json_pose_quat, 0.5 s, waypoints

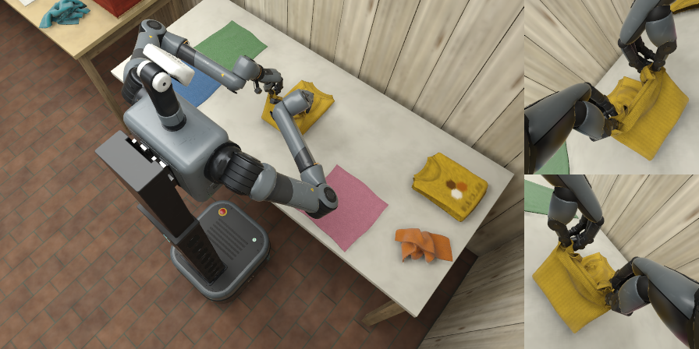R 526 -71 964, 0 0 -100, 94 35 0, 0, tips 18 44 121, 25 60 125, 6 59 125, -13 52 121. L 525 69 962, 0 1 -100, -95 32 1, 0, tips 17 -45 120, 25 -59 124, 6 -58 124, -13 -54 121. Base. Camera -203 -606 2230, 30 32 -90, 67 -74 -4
{"right": {"position": [0.526, -0.071, 0.964], "rotation": [0.001, -0.569, -0.822, -0.001], "gripper": 0.000, "thumb": [0.018, 0.044, 0.121], "index": [0.025, 0.060, 0.125], "middle": [0.006, 0.059, 0.125], "ring": [-0.013, 0.052, 0.121]}, "left": {"position": [0.525, 0.069, 0.962], "rotation": [0.002, -0.583, 0.813, 0.006], "gripper": 0.000, "thumb": [0.017, -0.045, 0.120], "index": [0.025, -0.059, 0.124], "middle": [0.006, -0.058, 0.124], "ring": [-0.013, -0.054, 0.121]}, "base": [0.000, 0.000, 0.000]}

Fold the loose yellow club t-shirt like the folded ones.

{"right": {"position": [0.590, -0.067, 0.954], "rotation": [-0.002, -0.572, -0.820, -0.002], "thumb": [0.022, 0.072, 0.105], "index": [0.023, 0.037, 0.115], "middle": [0.006, 0.046, 0.119]}, "left": {"position": [0.589, 0.073, 0.952], "rotation": [0.002, -0.579, 0.815, 0.003], "thumb": [0.022, -0.072, 0.105], "index": [0.023, -0.039, 0.116], "middle": [0.006, -0.049, 0.120], "ring": [-0.013, -0.055, 0.121]}}
